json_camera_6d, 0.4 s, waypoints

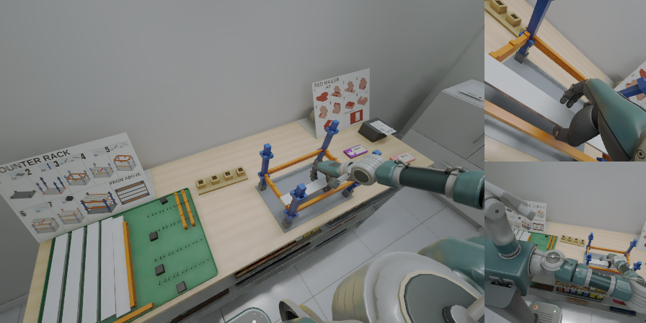R 305 86 744, 2 65 76, -44 -67 60, 43, tips 15 18 124, 24 76 126, 6 77 126, -10 40 61, -22 40 55. Base. Head -26 48. Camera 1604, 0 -67 -75
{"arm": {"position": [0.305, 0.086, 0.744], "rotation": [-0.899, 0.341, -0.273, -0.437, -0.674, 0.595], "gripper": 0.043, "thumb": [0.015, 0.018, 0.124], "index": [0.024, 0.076, 0.126], "middle": [0.006, 0.077, 0.126], "ring": [-0.010, 0.040, 0.061], "little": [-0.022, 0.040, 0.055]}, "base": [0.000, 0.000, 0.000], "head": [-0.460, 0.839]}

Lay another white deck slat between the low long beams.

{"arm": {"position": [0.304, 0.064, 0.720], "rotation": [-0.900, 0.341, -0.273, -0.437, -0.674, 0.596], "gripper": 0.044, "thumb": [0.015, 0.018, 0.124], "index": [0.024, 0.075, 0.126], "middle": [0.006, 0.076, 0.126], "ring": [-0.010, 0.040, 0.065], "little": [-0.021, 0.040, 0.059]}, "base": [0.000, 0.000, 0.000], "head": [-0.460, 0.839]}
